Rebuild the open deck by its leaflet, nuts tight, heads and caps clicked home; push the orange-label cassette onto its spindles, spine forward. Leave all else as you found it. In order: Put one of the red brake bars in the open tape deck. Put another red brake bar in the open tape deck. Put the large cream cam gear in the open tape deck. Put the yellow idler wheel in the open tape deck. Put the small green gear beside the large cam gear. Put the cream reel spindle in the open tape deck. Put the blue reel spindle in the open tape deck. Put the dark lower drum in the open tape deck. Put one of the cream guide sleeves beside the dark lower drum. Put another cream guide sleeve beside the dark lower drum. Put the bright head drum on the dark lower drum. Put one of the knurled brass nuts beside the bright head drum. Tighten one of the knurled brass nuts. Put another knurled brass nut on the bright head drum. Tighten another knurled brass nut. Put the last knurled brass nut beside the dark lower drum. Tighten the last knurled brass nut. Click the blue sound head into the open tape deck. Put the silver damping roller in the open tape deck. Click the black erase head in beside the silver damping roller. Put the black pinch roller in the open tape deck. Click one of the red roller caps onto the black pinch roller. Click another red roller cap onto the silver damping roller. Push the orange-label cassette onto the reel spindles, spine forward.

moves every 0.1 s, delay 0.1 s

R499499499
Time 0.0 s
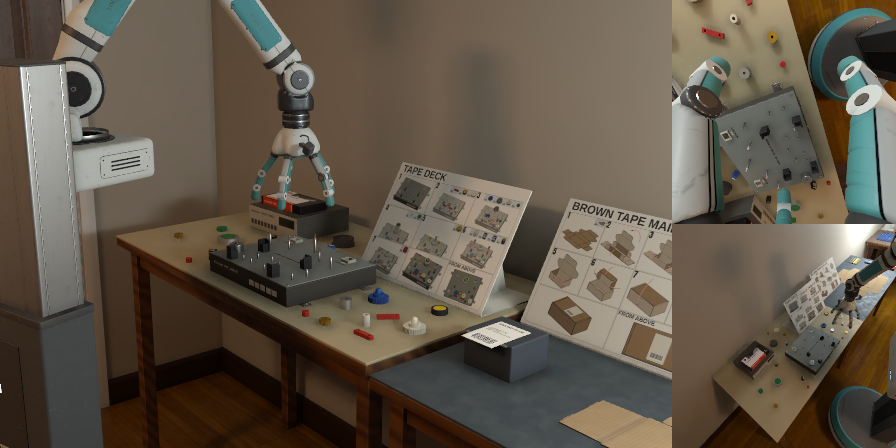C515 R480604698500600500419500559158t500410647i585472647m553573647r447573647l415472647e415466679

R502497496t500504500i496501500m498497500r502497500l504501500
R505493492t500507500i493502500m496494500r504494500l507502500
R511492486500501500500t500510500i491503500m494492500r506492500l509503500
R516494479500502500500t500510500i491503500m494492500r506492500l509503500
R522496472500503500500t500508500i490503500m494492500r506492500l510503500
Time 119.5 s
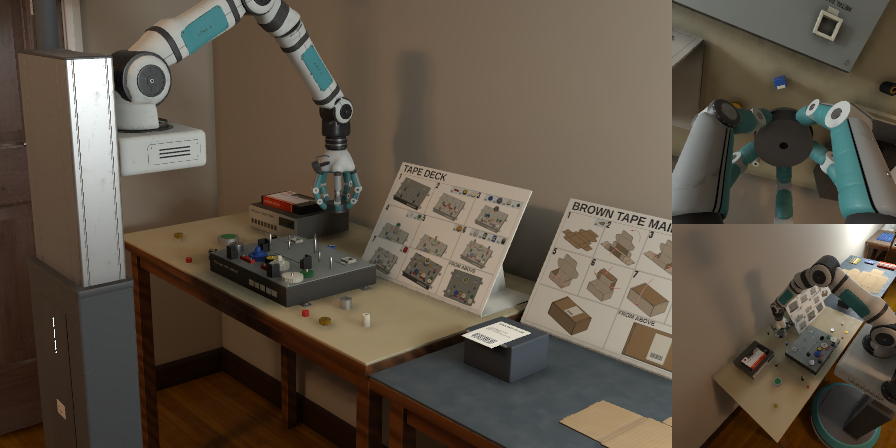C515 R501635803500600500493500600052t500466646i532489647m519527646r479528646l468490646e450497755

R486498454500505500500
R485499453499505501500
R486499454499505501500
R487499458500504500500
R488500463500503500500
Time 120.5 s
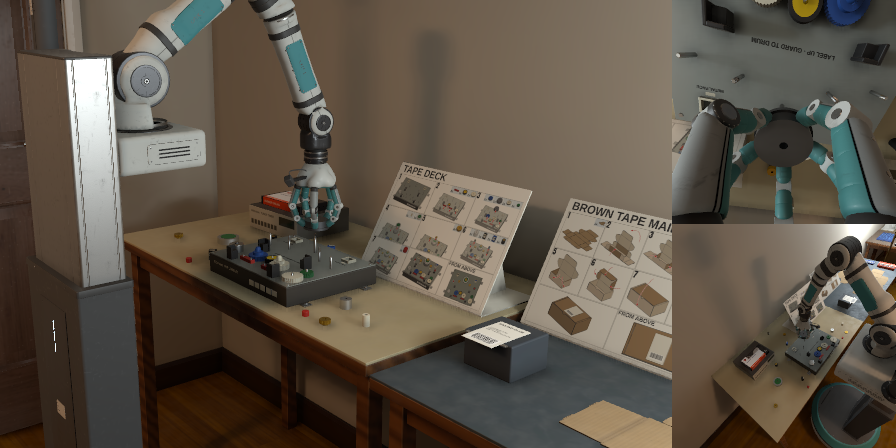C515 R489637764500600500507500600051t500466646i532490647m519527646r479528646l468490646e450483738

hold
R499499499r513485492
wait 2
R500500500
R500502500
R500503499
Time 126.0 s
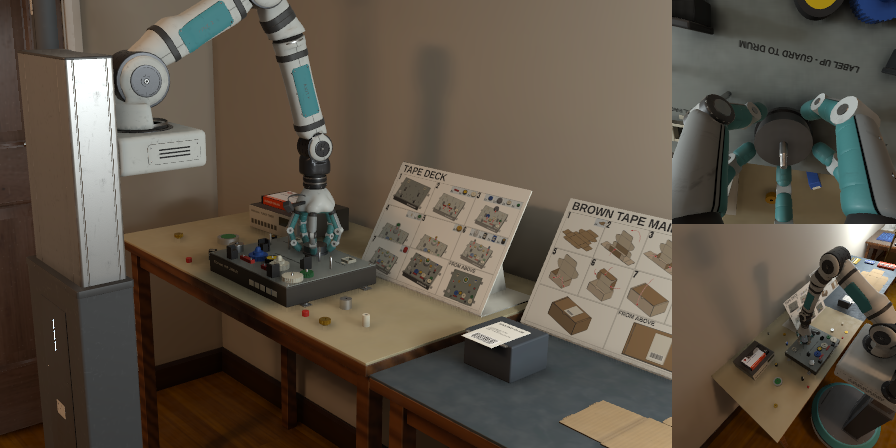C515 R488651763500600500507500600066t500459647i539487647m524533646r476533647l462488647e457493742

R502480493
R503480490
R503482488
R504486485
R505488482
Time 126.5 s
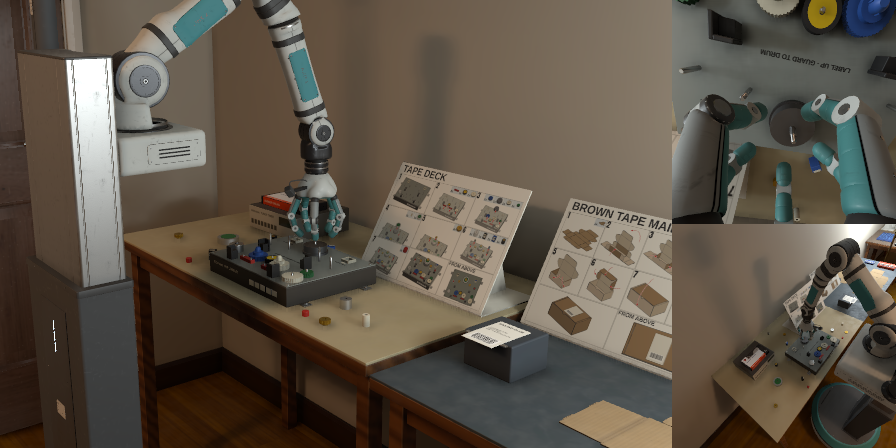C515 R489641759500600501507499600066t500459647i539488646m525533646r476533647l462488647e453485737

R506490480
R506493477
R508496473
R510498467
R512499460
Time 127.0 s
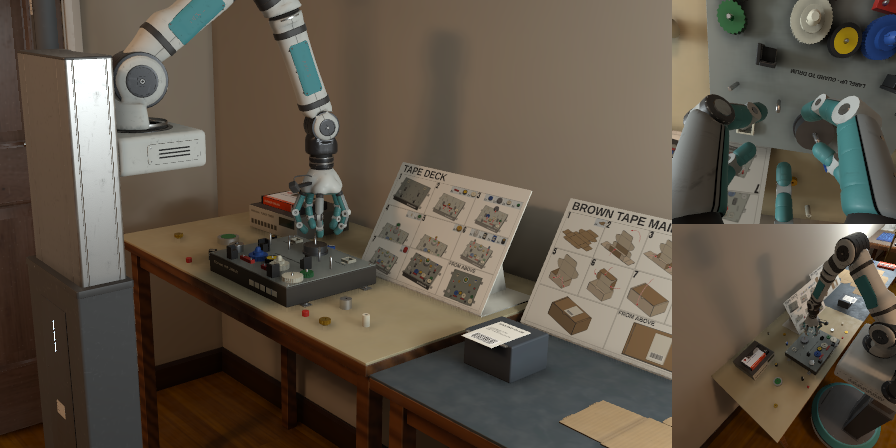C515 R493636747500600501507499600066t500459647i539488646m525533646r476533647l462488647e453482729

R514499454
R515500451
R515500450
R515499450
R515499449
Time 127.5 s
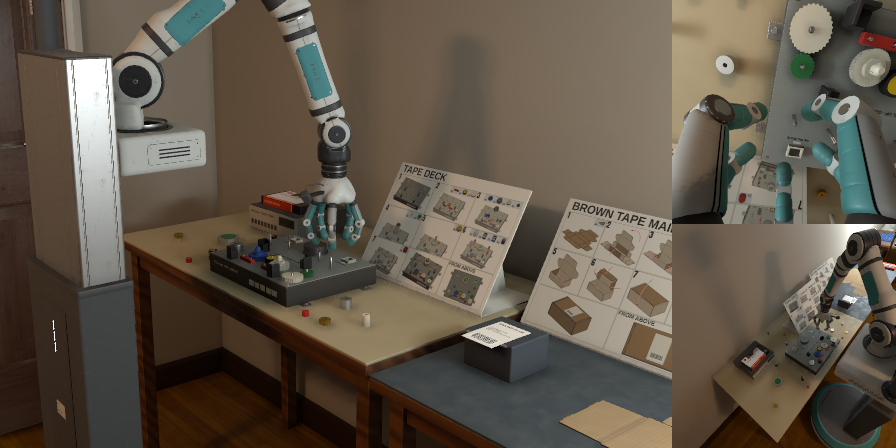C515 R501637722500600501507499600066t500459647i539488646m525533646r476533647l462488647e458482714

R515500449
R515500450
R514499453
R513499455
R512500460
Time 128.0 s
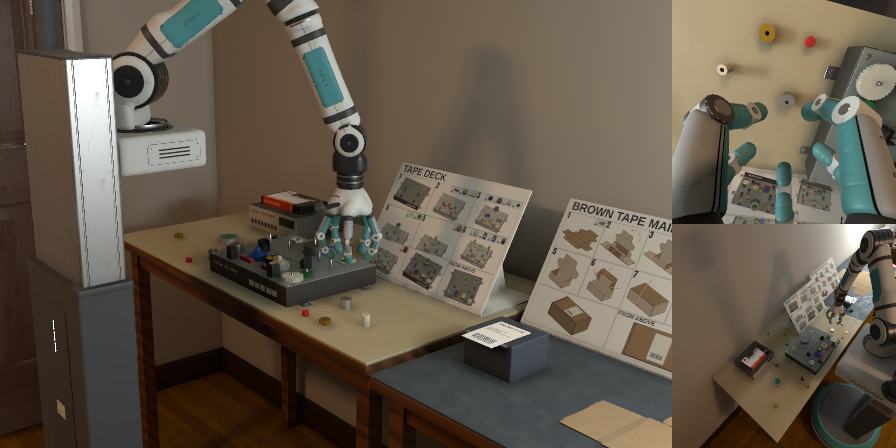C515 R510637695500600501507499600066t500459647i539488646m525533646r476533647l462488647e461484698

R510501465
R508503470
R507504474
R506507479
R504510484
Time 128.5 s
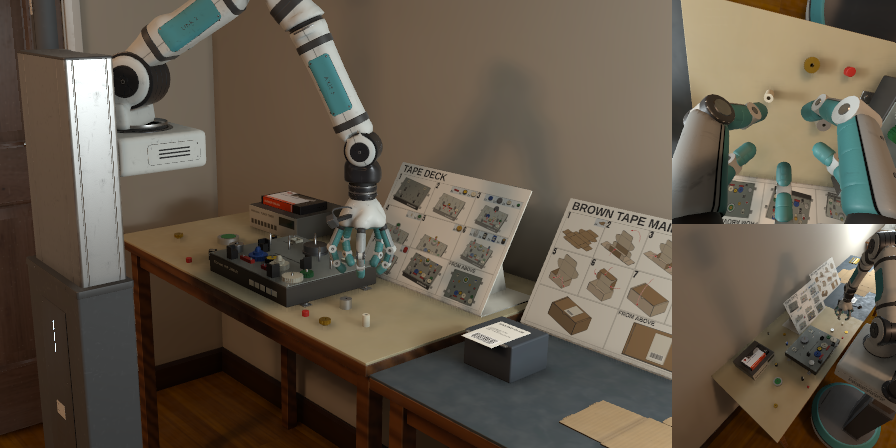C515 R516638676500600501507499600066t500459647i539488646m525533646r476533647l462488647e463489687

R502511489
R501511494
R499507498
hold
hold
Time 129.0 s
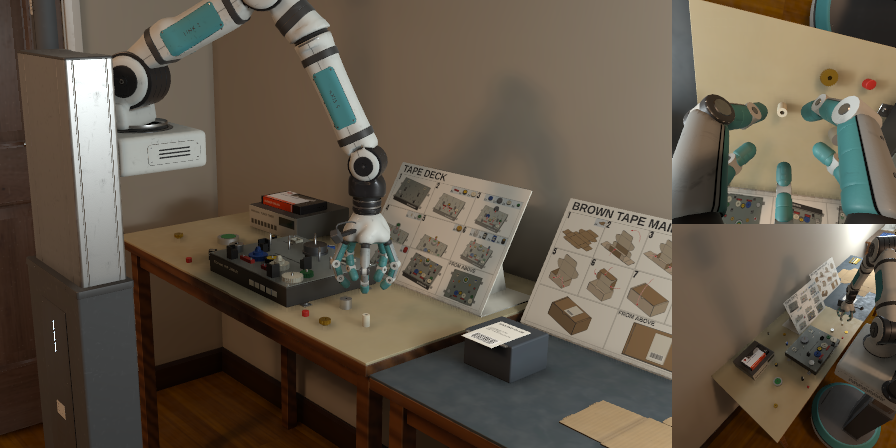C515 R517644671500600501507499600066t500459647i539488646m525533646r476533647l462488647e466494684

hold
hold
hold
R498498501
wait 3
R499509500t500504500i497500500m498498500r502497500l504501500
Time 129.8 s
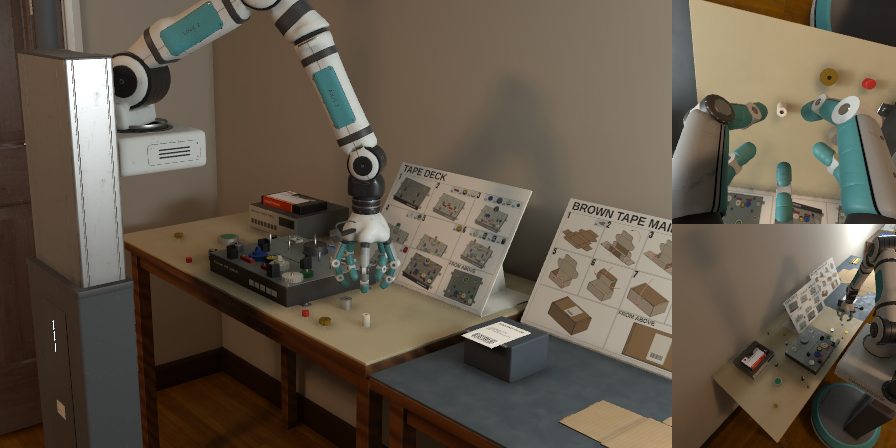C515 R517644671500600501507499600066t500459647i539488646m525533646r476533647l462488647e466494684

R500519499t500507500i494501500m496495500r504494500l507502500
R500527499t500510500i491503500m494492500r506492500l510503500
R499529499t500511500i490504500m493491500r507491500l511504500
R499527500t500505500i491503500m496495500r504495500l505502500
R498523500t500504500i496501500m497496500r503496500l505502500
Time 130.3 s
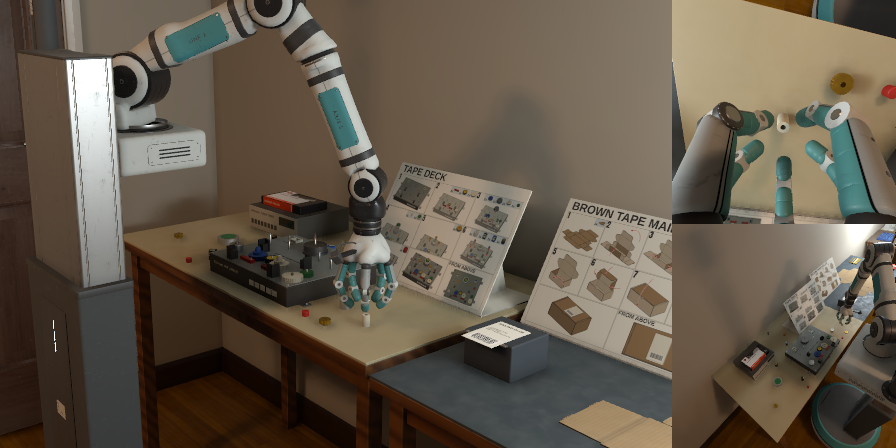C515 R517656671499600501507499600044t500471647i530491646m518525647r482524647l472491647e471502683

R499517500t500501500i499500500m499499500r501498499l502500499
R499512500t500505498i496501498m497495498r504495497l506502497
Rt500501500i499500500m499499500r501499500l501500500
R498501500t500501500i499500500m499499500r501499500l501500500
R498499500t500503499i496502499m497496498r503496499l504501499
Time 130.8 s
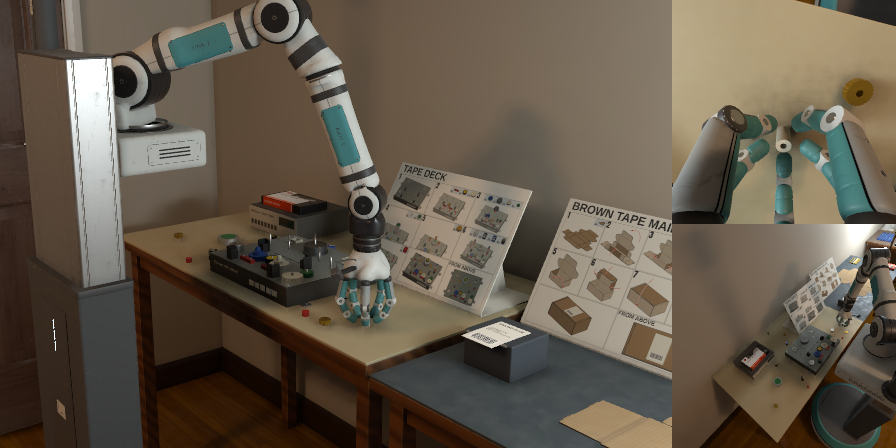C515 R517664671500600501507499600035t500475646i525492646m516521646r485520646l476492646e474509682

Rt500499500i499500500m500500501r499500500l499500500
Rt500500501i500500501m500500501r500500501l500500501
Rt500503501i498500501m499498501r501499501l502501501
Ri497501501m497496500r502497501l503501501
Rt500505500i496502500m497496500r503496500l504502500
Rt500505500i495502500m497496500r503496500l505502500
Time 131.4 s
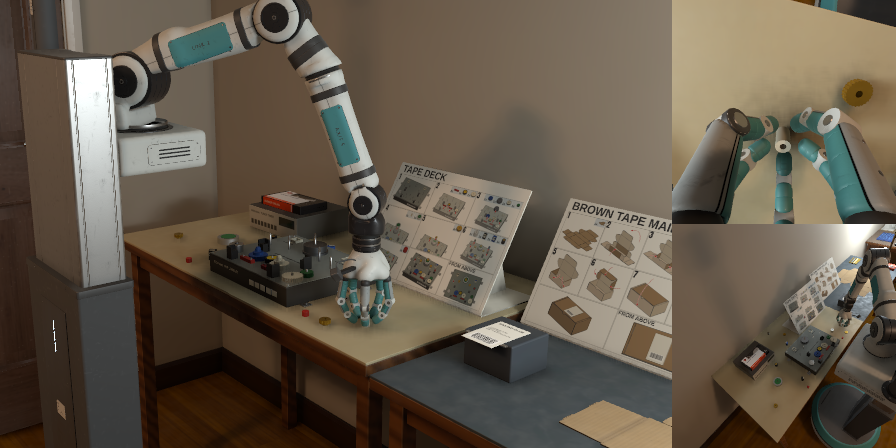C515 R517664671500600501507499600029t500478647i523492647m514519647r487518647l479493647e474509682

Rt500505500i495502500m497496500r503496500l505502500
Rt500505500i495501500m497496500r503496500l505501500
Rt500505500i495502500m497496500r503495500l505501500
Rt500505500i495502500m497496500r503495500l505502500
Rt500502500i495502500m497495500r502497500l505502500
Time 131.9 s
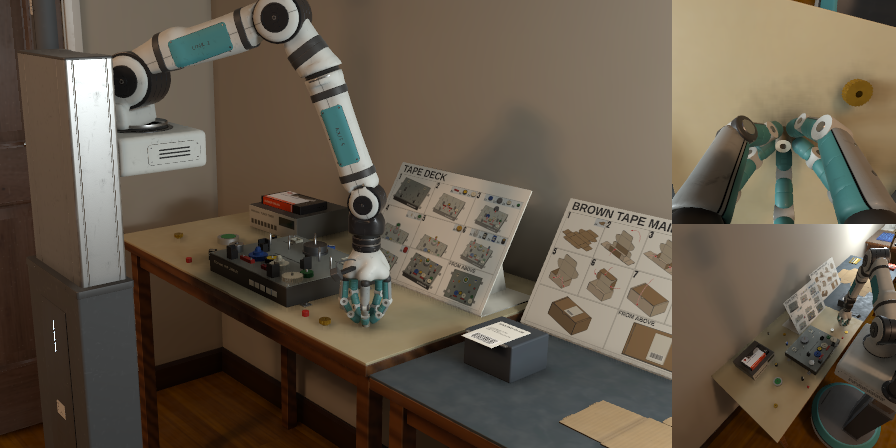C515 R517664671500600501507499600015t500485647i516495647m510513647r491513647l485495647e474509682

Rt500500499i494502500m496495500r500499499l501500500
Rt500503498i497501498m498498498r503496497l503501498
Rt500507497i494502496m496494495r506492495l508503495
Rt500510495i490503493m494491493r508489493l514505492
R499498500t500508497i492503495m495492495r507490495l511504494
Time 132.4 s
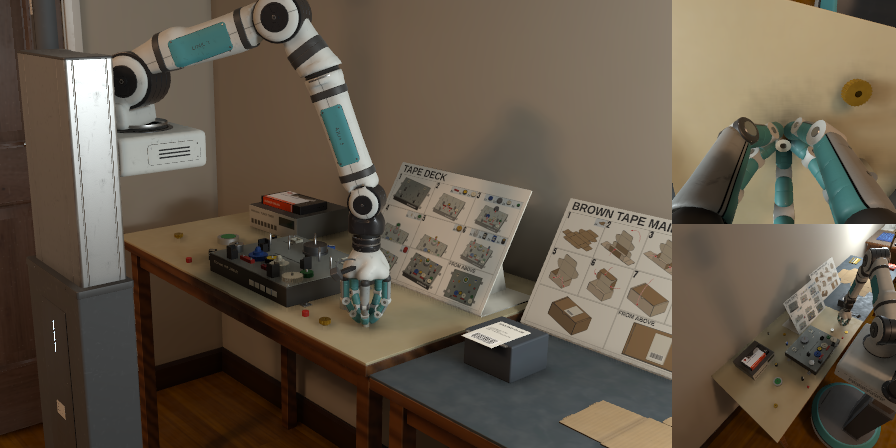C515 R517664671500600501507499600012t500486647i513496647m508511647r492512647l486496647e474509682

R499490500
R499481500r506490494
R499474501t500507496m494493495l510503495
R498471501
R498472502
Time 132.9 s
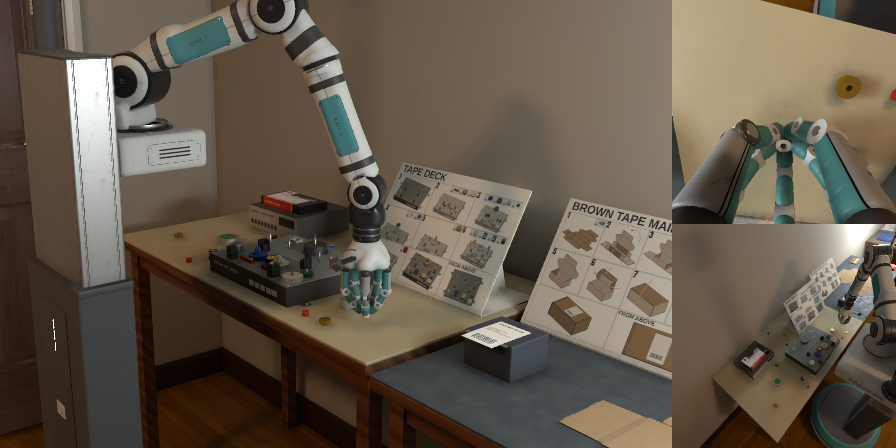C515 R517657671500600501507499600011t500487647i512496647m508511647r492512648l487496647e472504682

R497475504
R496478507
R496480509r505489494l511502494
R496482512
R494485514
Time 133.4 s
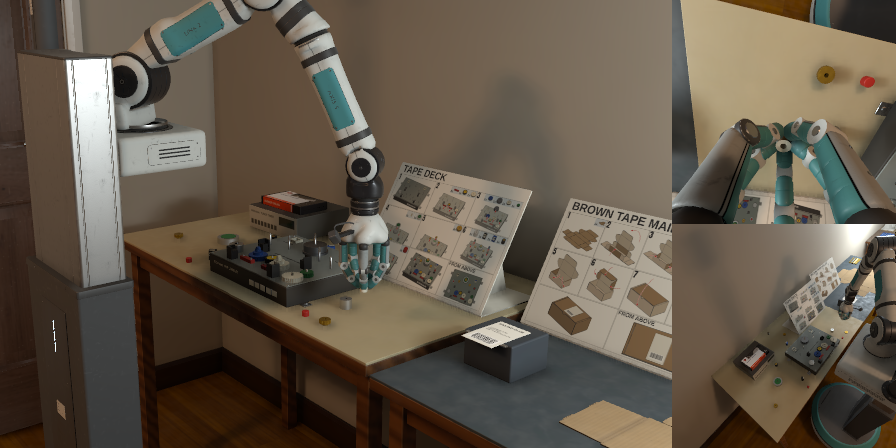C515 R516644674500600500507500600011t500487647i512496647m508511647r492511648l487496647e466493685

R493488516
R492491517
R492493520
R491495523
R489497529
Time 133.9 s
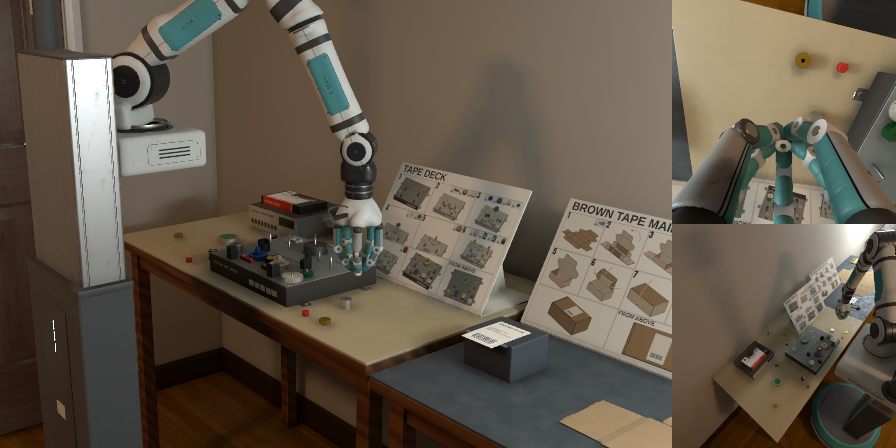C515 R513638683500600500507500600011t500487647i512496647m508511647r492511648l487496647e463487691

R487498535
R484499542
R482499547
R481499549
R481499549
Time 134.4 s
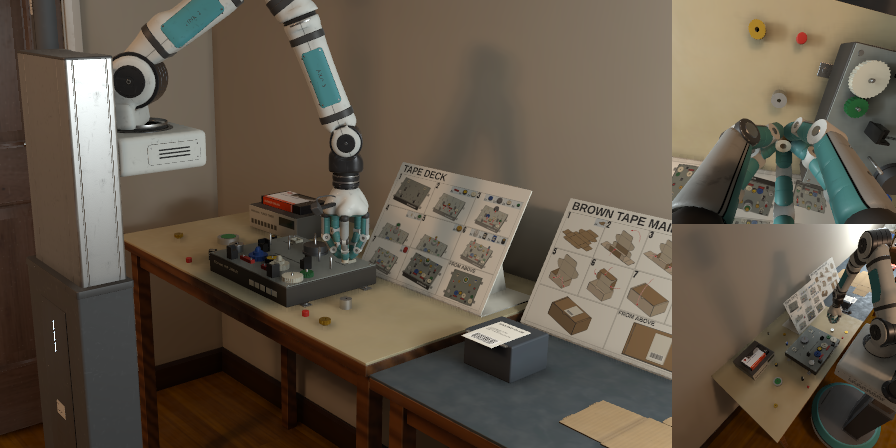C515 R506638704500600500507500600011t500487647i512496647m508511647r492511648l487495647e461483703

R482499548t500509495i492504495m495492494r506489493l512504493
R482499547t500510495i490505494m494491494r506488492l513505492
R483500544t500510494i489505493m493490493r507486491l514505491
R484500540
R487501534
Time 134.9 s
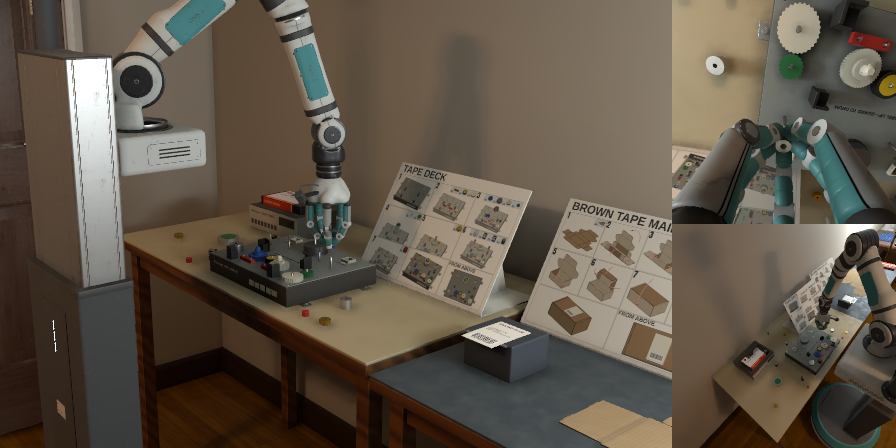C515 R496638730500600500507500600010t500487647i512496646m508511646r492511647l487496647e457481719

R490502527r507487492
R493504520
R495505513
R497504506
hold
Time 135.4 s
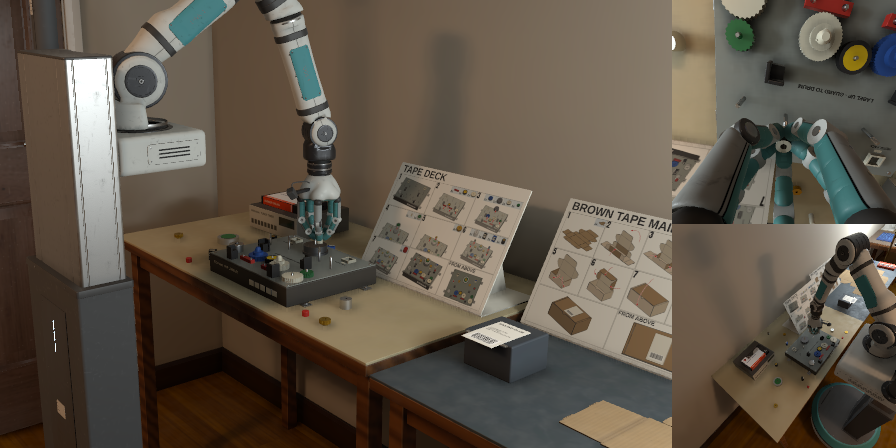C515 R491640744500600500507500600010t500487647i512496646m508511646r492511647l487496647e455483729

hold
hold
hold
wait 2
R500499498
hold
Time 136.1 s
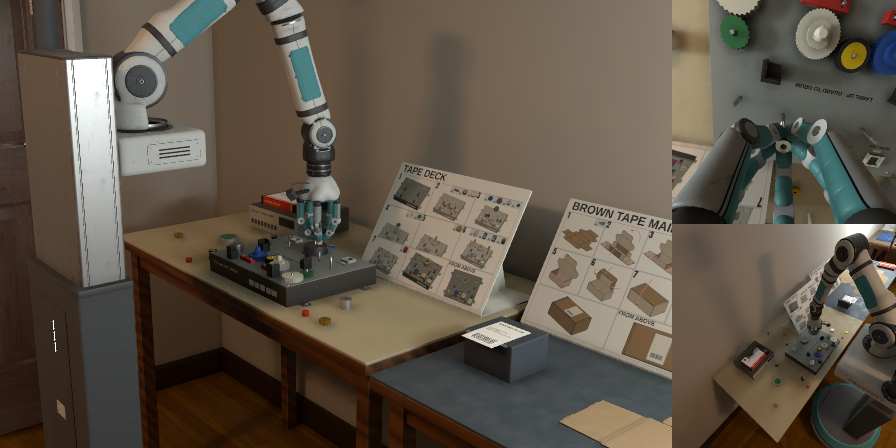C515 R491640745500600500507500600010t500487647i512496646m508511646r492511647l487496647e455483729

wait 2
R499500500
R499501500
R500502500
R500504499
R499505499
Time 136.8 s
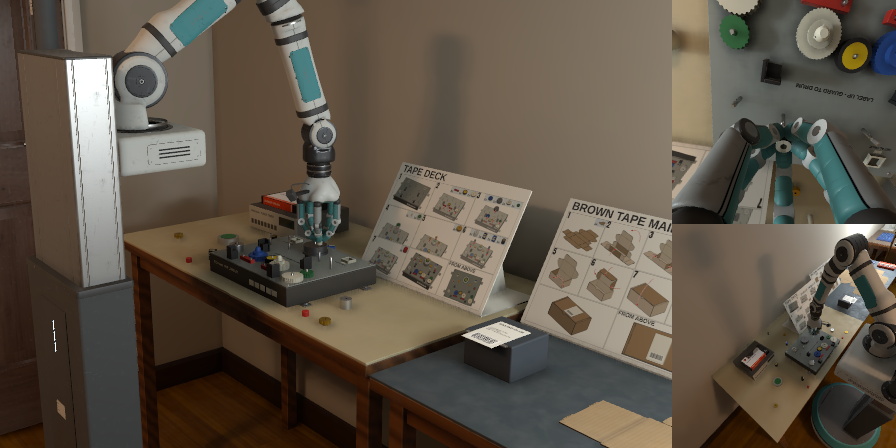C515 R491641745500600500507500600010t500487647i512496646m508511646r492511647l487496647e456484729

R499505499
R500504499
R499505499
R499505499
R500505499
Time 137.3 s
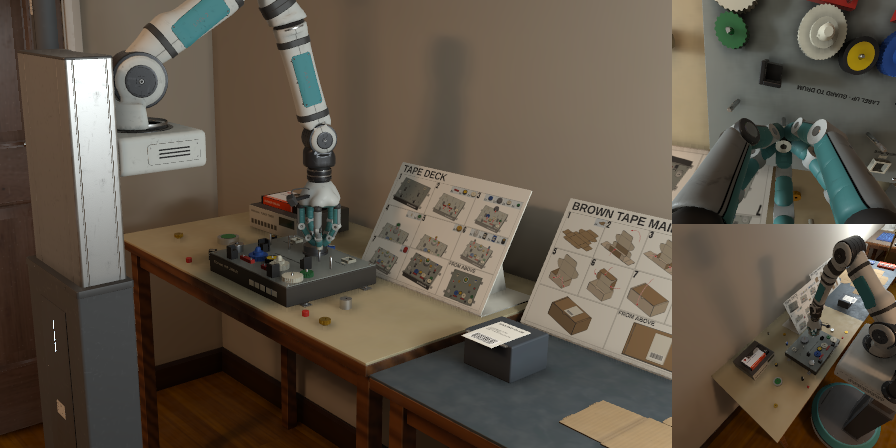C515 R491644745500600500507500600010t500487647i512496646m508511646r492511647l487496647e457486730

R500505499
R499505500t499510495i490505494r507486491l515504491
R499504500
R499504499
R499505499
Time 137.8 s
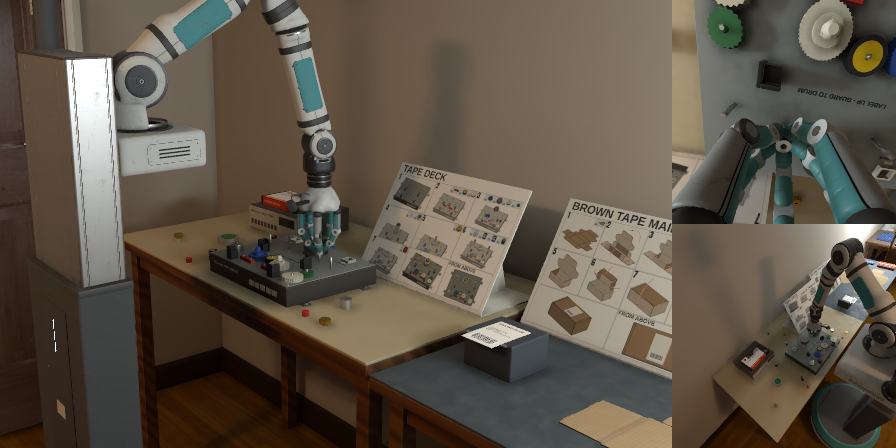C515 R491647745500600500507500600010t500487647i512496646m507511646r492511647l488496647e459488731

R499505499
R499505499
R499505499
R500505500
R500505500
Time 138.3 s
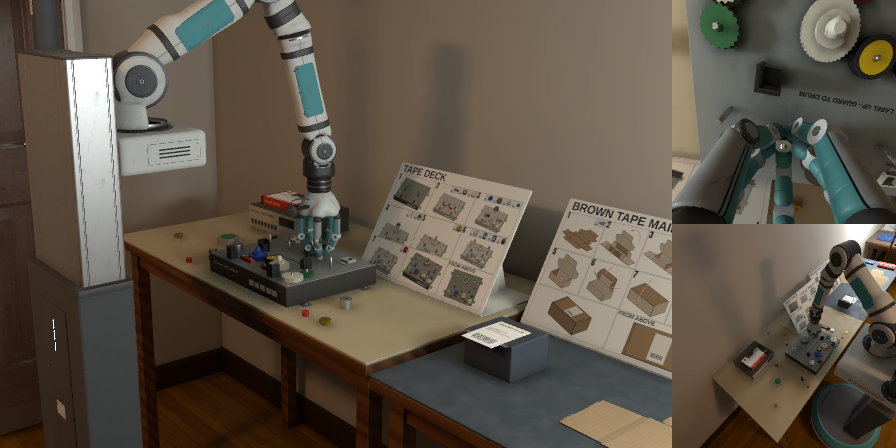C515 R491650745500600500507500600010t500487647i512496646m507511646r492511647l488496647e461491731

R499504499
R499502499
hold
R499501499499500500500t499510495m494490494r507487492
hold
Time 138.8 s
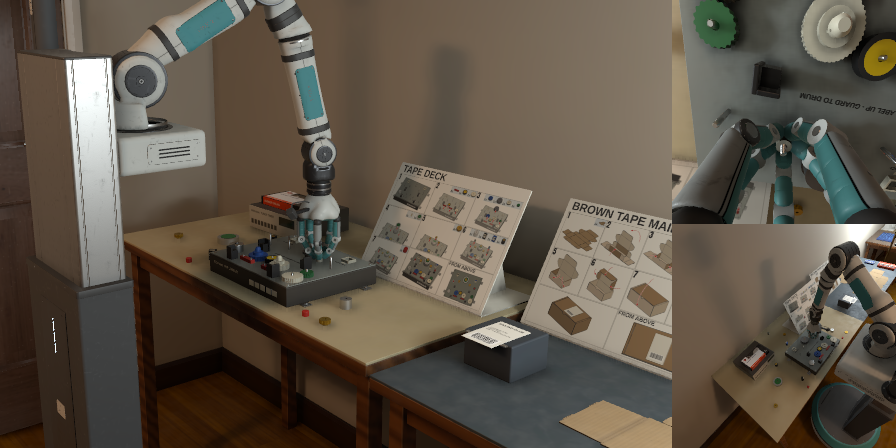C515 R491651745500600501507499600010t500487647i512496646m508511646r492511647l488496647e462492732

hold
R500499499
hold
hold
Rt499510495i490504494
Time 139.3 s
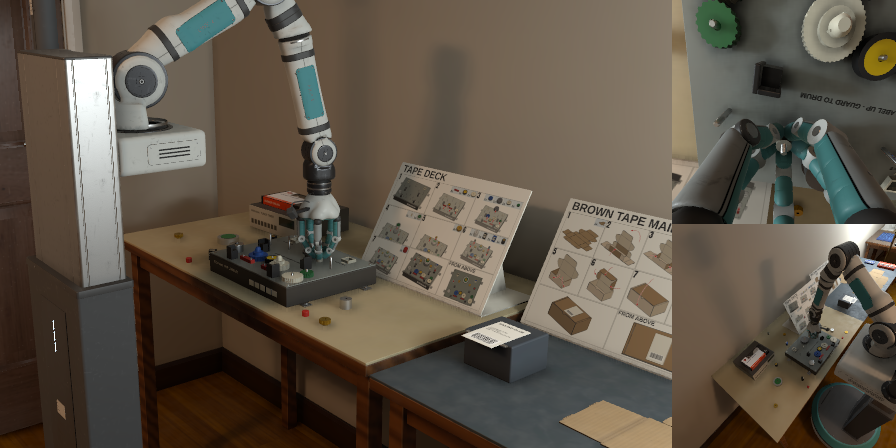C515 R491651745500600500507500600010t500487647i512496646m508511647r492511647l488496647e461492732

R499500499t499508495i492503495m495492495r506489493l512504493
R499501499t500503499i497501499m498497499r502496498l505502498
Rt500499500i500501500m500501500r499500500l499500500
Ri501500500r499500500
R500502499t500499500m501501500r499500500
Rt500499500i501500500r500500499l499499500
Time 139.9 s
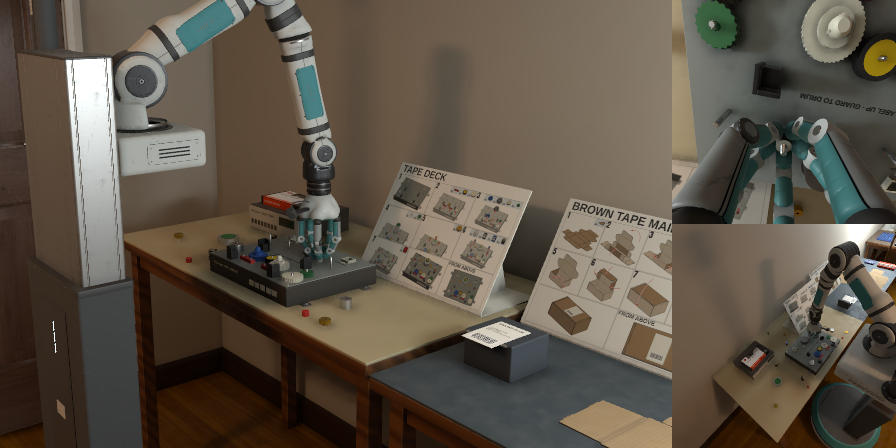C515 R491652745500600500507500600014t500486647i514496647m508512647r491512648l486496647e461492732

Rt500497500i503499500m502502500r499502500l498499500
Rt500493499i506498499m504505499r496505499l494498499
Rt500495499i506498499r497505499
R499499500i503499500m502503500r498503500l496499500
Rr500501500
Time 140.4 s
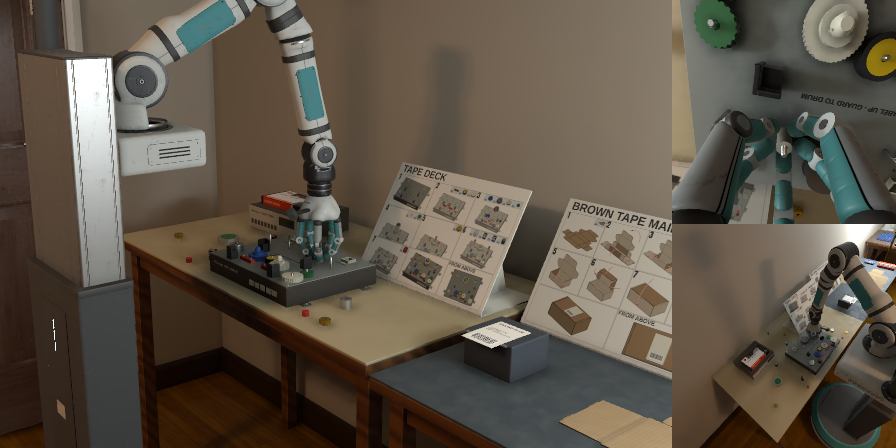C515 R491652745500600500507500600024t500480647i519494646m512516646r488516646l481494646e462493732

hold
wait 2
R499498499
R499492499
R500485499
R500478499
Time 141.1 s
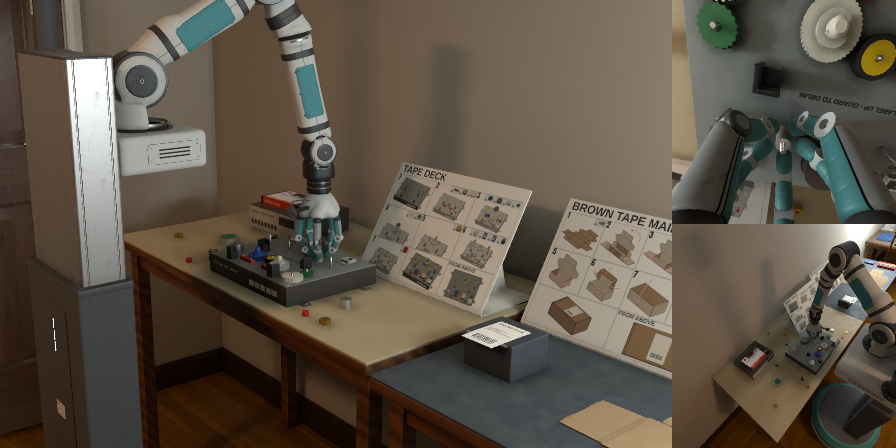C515 R491650745500600500507500600025t500479646i519494646m512517647r488517647l480494647e461491732

R499474499
R499475499
R500480499
R500488499
hold
